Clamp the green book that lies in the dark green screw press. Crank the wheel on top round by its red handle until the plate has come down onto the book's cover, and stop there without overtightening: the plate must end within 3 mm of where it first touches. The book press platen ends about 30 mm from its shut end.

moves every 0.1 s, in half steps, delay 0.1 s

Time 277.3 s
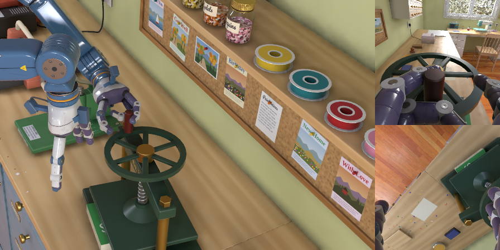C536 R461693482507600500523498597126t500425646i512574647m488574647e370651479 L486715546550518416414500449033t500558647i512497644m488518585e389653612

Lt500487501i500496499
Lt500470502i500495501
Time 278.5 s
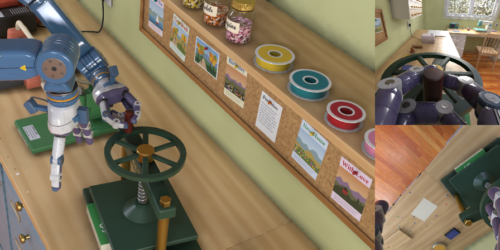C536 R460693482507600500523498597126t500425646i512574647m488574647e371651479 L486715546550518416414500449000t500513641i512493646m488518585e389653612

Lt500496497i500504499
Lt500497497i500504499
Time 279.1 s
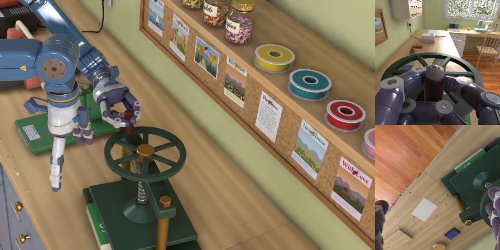C536 R460693482507600500523498597126t500425646i512574647m488574647e371651479 L486715546550518416414500449000t500510637i512496645m488518585e389653612

Lt500501497i500498499
L494500501t500498496i500497500
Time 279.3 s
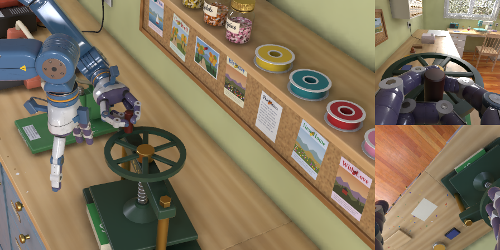C536 R460693482507600500523498597126t500425646i512574647m488574647e371651479 L486715546550518416414500449000t500512635i512495645m488518585e389653612

L483500492t500493495i500496501
L466500479t500489493i500497502
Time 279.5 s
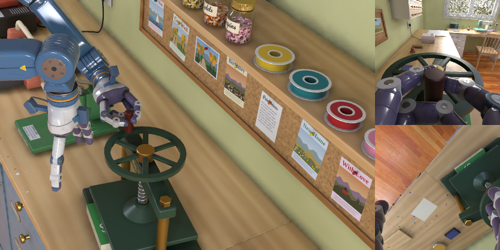C536 R460693482507600500523498597126t500425646i512574647m488574647e370651479 L486715546550518416414500449000t500512634i512493645m488518585e389653612

L455498460t500487494i500500502
L451496442t500498503i500507500
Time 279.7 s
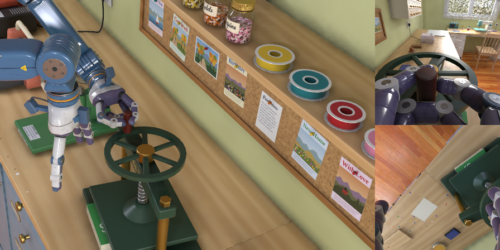C536 R461693482507600500523498597126t500425646i512574647m488574647e370651479 L482715544551518416414500448000t500505630i512488647m488518585e388652612

L458496423t500504508i500515497
L469498406t500511511i500516495
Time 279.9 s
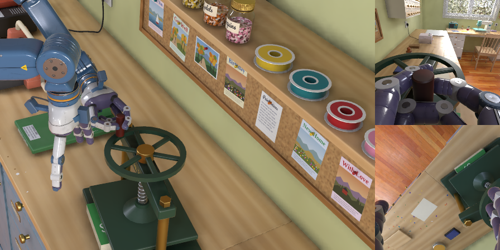C536 R461693482507600500523498597126t500425646i512574647m488574647e371651479 L478715538551518416414500448000t500503631i512488648m488518585e387649609

L490500397t500510509i500512496
L513500394t500505504i500509497
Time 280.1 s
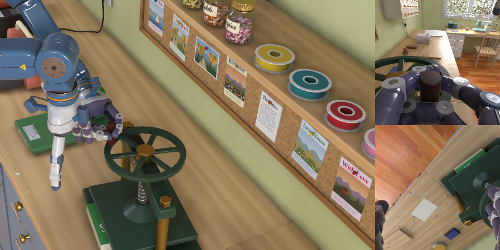C536 R460693482507600500523498597126t500425646i512574647m488574647e371651479 L476715529551518416415500448000t500509639i512497646m488518584e387645599

L535498404498502499500i500503499
L554498416t500498498i500499501m500500502
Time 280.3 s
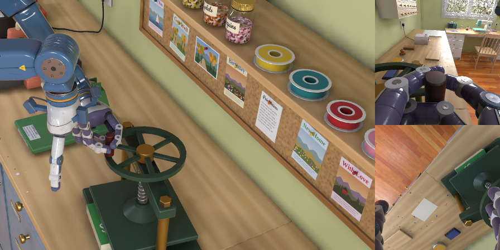C536 R460693482507600500523498597126t500425646i512574647m488574647e370651479 L478715518551519416414500448000t500513641i512501644m488519583e389644584

L566500437t500497497i500503499m500500501
L569500459
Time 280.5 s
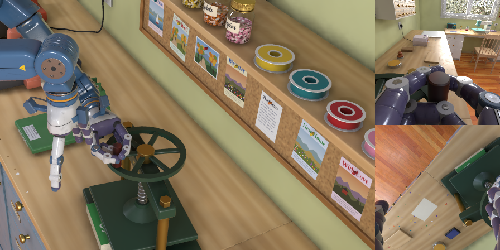C536 R460693482507600500523498597126t500425646i512574647m488574647e371652479 L487715509550518415414500449000t500511640i512501645m488519584e393648570

L565498477t500498498
L557498488
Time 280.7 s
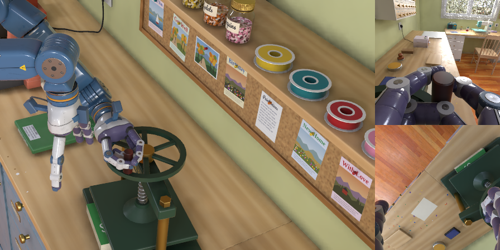C536 R461693482507600500523498597126t500425646i512574647m488574647e371652479 L493715507550518415414500449000t500511639i512502644m488519583e395651569

L545498497t500497496
L533500503t500498496
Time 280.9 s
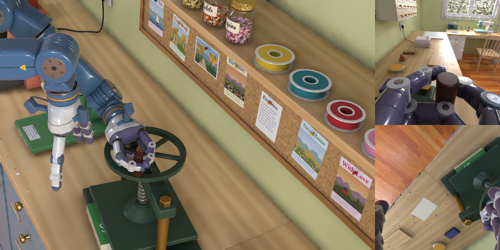C536 R461693482507600500523498597126t500425646i512574647m488574647e370651479 L499715506550518415414500449000t500512639i512503644m488519583e399655568

L519500505
Lt500495496
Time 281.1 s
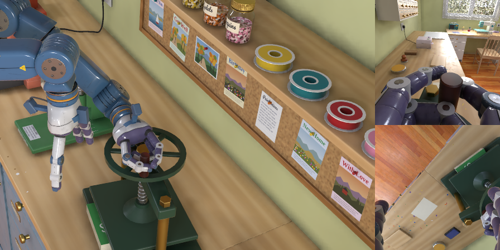C536 R461693482507600500523498597126t500425646i512574647m488574647e370651479 L503715506550518415414500449000t500513638i512504644m488519582e401657568

Lt500492495
Lt500488494
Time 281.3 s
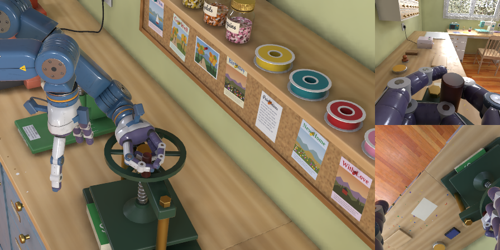C536 R460693482507600500523498597126t500425646i512574647m488574647e370651479 L504715507551518416414500449000t500514638i512504644m488519583e402658568

Lt500497499i500495500m500499500
Lt500521502i500490500
